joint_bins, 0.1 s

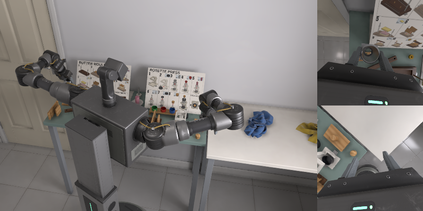R joints 106 48 -112 114 -72 -12 -16, 539 -343 154, 30 -6 -95, -17 -99 1, 72. L joints 72 103 -72 97 -65 -1 -80, 363 724 190, 42 13 -90, 27 -96 -1, 49. Torso joints 789. Base. Camera -741 -832 1368, 65 45 -61, 57 -82 1

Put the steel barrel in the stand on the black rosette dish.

128 128 128 128 128 128 128 167 128 125 130 139 128 126 134 91 128 128 128 128
